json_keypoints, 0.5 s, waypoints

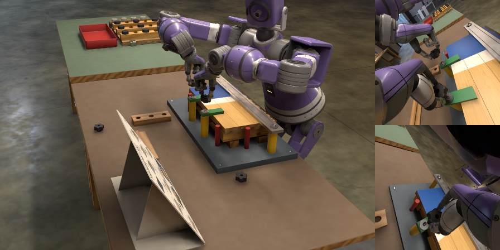R 330 -163 210, 0 0 -100, -91 -41 0, 18, tips 15 24 124, 15 68 125, 6 46 63, -11 43 56. L 368 -18 198, 0 0 -100, 0 100 0, 17, tips 15 -25 124, 15 -68 125, 6 -45 62, -10 -43 56. Base. Camera 1250 1177 847, -49 -74 -46, -83 55 0
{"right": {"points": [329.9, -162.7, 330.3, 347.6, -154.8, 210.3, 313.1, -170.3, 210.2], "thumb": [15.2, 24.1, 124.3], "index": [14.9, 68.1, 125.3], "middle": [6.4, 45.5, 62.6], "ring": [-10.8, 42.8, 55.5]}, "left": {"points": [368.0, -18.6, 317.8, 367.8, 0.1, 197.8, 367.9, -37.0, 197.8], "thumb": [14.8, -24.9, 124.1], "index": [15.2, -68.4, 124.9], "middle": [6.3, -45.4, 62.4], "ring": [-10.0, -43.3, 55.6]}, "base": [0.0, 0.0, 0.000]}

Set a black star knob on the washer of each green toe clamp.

{"right": {"points": [328.8, -164.4, 318.3, 339.1, -158.5, 198.3, 319.4, -169.9, 198.2], "thumb": [16.0, 35.4, 122.0], "index": [16.7, 57.1, 123.2], "middle": [6.4, 45.5, 62.5], "ring": [-10.8, 42.8, 55.4]}, "left": {"points": [367.9, -18.8, 317.2, 367.7, -8.0, 197.2, 367.6, -29.5, 197.2], "thumb": [16.2, -34.7, 122.0], "index": [16.3, -59.6, 122.7], "middle": [6.3, -44.5, 63.2], "ring": [-9.9, -43.3, 55.5]}, "base": [-0.3, 0.1, 0.000]}
